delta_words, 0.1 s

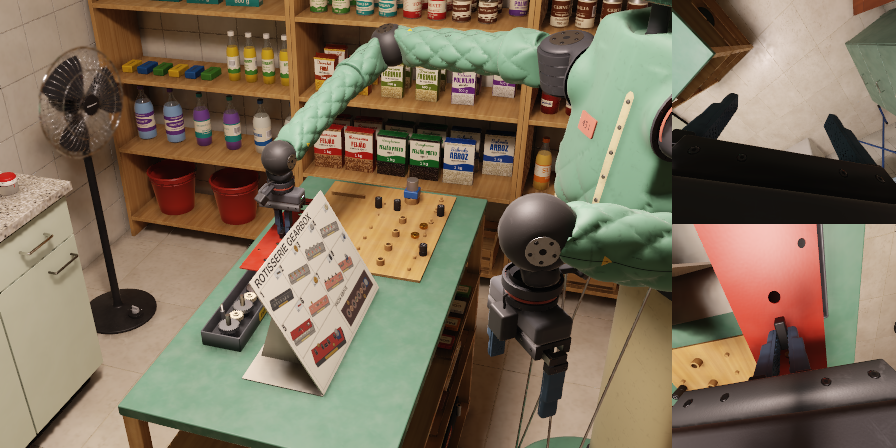R -161 1011 1717, 1 100 1, -95 0 32, 12. L 215 649 730, 0 100 0, 33 0 -94, 110. Base. Camera 1135, -1 50 86, 100 3 0

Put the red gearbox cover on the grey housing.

R left 24 up 1 near 51 ccw 1 close 12 L near 1 B500500500
